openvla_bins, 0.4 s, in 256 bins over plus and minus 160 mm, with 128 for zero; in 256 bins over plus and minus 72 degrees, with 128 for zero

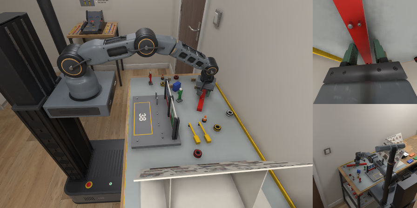R 274 -68 945, 6 62 78, -94 -23 25, 44. Base. Camera 609, 1 -74 -67

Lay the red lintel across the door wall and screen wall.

128 128 128 128 128 128 0 128 128 128
